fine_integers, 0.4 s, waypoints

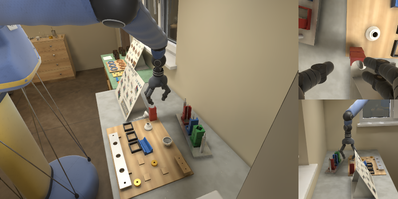R 785 -216 914, 1 12 -99, -100 3 -1, 56, tips 0 -40 176, 15 39 178, -15 39 178. Base. Camera 462 -1011 1471, 27 79 -54, 94 -34 -4
78471,-21556,91373,-21188,21882,1227,5636,0,-3998,17631,1517,3912,17769,-1517,3865,17817,0,0,0

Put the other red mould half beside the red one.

75696,-20114,88575,-21395,21491,1713,5649,0,-3941,17639,1517,3939,17771,-1517,3850,17817,-4,-1,-3
